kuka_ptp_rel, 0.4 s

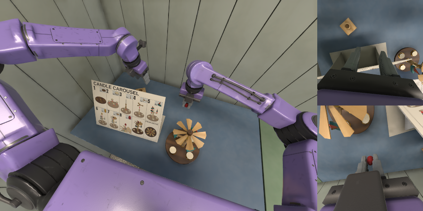R joints 86 22 96 95 -56 -116 -63, 481 -18 227, 2 1 -100, 10 99 1, 17. L joints 147 48 36 113 94 69 7, 513 224 307, 27 -10 -96, -35 -94 0, 49. Torso joints 829. Base. Head 17 56. Camera 118 20 713, 54 16 -83, 29 -96 0

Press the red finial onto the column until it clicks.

R: PTP_REL {A1 6.58, A2 8.77, A3 -0.70, A4 20.18, A5 7.89, A6 0.48, A7 11.77}
R: GRIP(0.0)
L: PTP_REL {A1 0.37, A2 -0.08, A3 0.20, A4 -0.29, A5 0.35, A6 0.63, A7 -0.52}
SET_torso({t1 -4.5})
